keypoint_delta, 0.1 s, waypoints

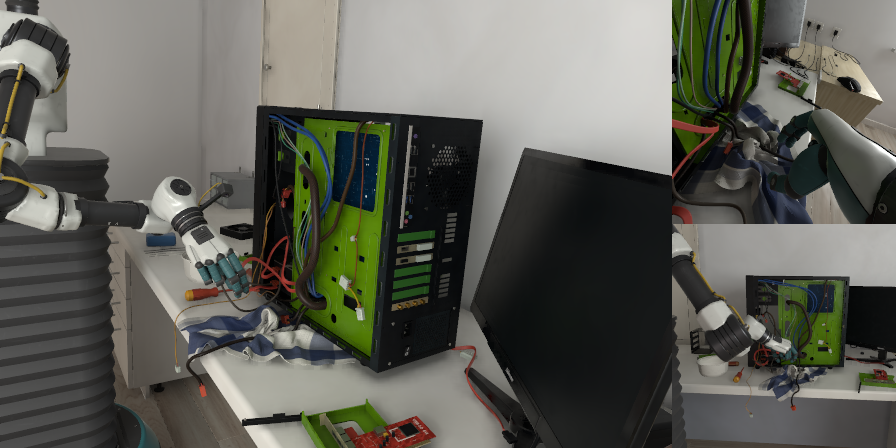R -179 348 954, 40 91 10, 50 -13 -86, 44, tips 15 17 124, 24 76 125, 6 76 125, -10 40 66, -21 39 60. Camera 1188, 1 21 98, 100 -6 0

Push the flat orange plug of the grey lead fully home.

R484486497496500507501501499t500499500i501501501m500500500r500501500l500500500
